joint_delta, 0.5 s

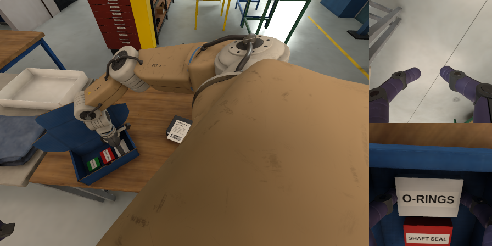R joints 74 14 -115 55 -57 3 -13, 443 -239 19, 0 0 -100, -85 53 0, 74, tips 0 -48 146, 0 43 147. L joints 98 3 -105 83 -84 -3 122, 438 136 217, 18 17 -97, -68 74 0, 24, tips 0 20 146, 0 -20 146. Torso joints 633. Base. Head -68 55. Camera 45 -68 672, 22 -53 -82, -92 -38 0

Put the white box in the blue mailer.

R501503501505499498501507t500495500i500505500 L500500500500500500500501i500500500 B500500500 E501500
